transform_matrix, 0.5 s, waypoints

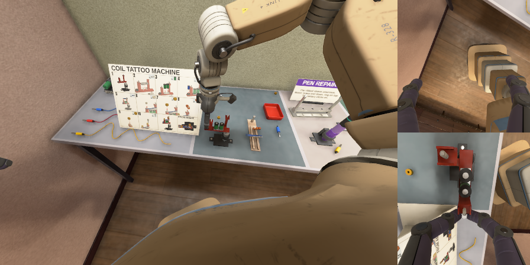R 396 -192 951, 0 -1 -100, -86 50 -1, 4, tips 0 -10 145, 0 11 146. L 283 299 1165, 0 0 -100, 0 -100 0, 126, tips 0 75 146, 0 -74 147. Base. Camera 89 -28 1356, 55 -23 -81, -38 -92 0
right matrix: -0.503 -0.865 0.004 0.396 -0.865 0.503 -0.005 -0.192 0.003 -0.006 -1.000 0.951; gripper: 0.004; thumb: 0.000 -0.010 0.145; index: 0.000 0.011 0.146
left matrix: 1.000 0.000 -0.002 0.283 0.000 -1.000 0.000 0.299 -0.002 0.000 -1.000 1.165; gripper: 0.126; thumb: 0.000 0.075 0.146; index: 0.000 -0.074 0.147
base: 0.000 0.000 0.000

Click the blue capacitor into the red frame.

right matrix: -0.502 -0.865 0.004 0.396 -0.865 0.502 -0.005 -0.192 0.002 -0.006 -1.000 0.945; gripper: 0.000; thumb: 0.000 0.017 0.129; index: 0.000 -0.030 0.117
left matrix: 1.000 0.000 -0.002 0.283 0.000 -1.000 0.002 0.299 -0.002 -0.002 -1.000 1.165
